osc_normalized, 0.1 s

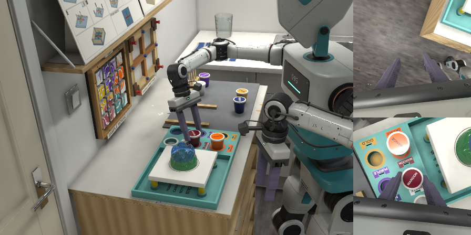R 483 -153 72, -16 25 -96, 84 54 0, 56. L 383 359 176, 10 0 -100, 0 -100 0, 64. Base. Camera 758 1278 953, -13 -87 -48, -98 18 -6

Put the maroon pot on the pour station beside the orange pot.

[-0.001, 0.000, -0.006, 0.000, 0.000, 0.000, -0.08, 0.000, 0.000, 0.000, 0.000, 0.000, 0.000, 0.00, 0.000, 0.000, 0.000]
